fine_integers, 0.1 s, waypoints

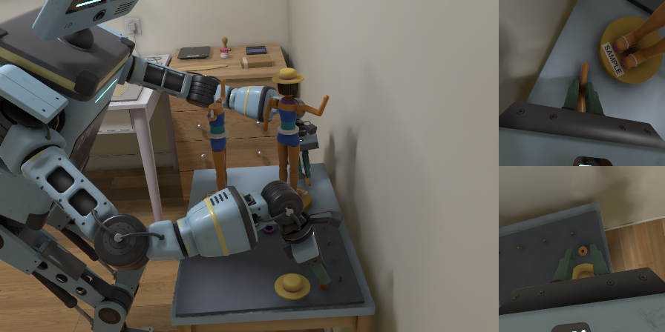R 693 -325 55, 42 3 -91, 6 -100 0, 30. L 685 140 28, 15 -46 -87, -95 -30 0, 13. Base. Camera 595 -1066 741, -6 87 -49, 100 4 -5
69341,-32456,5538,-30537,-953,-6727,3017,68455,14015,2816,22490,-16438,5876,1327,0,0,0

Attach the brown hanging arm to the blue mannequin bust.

69329,-32448,5644,-30537,-953,-6731,3017,68424,13986,8965,22482,-16443,5861,963,2,6,-3
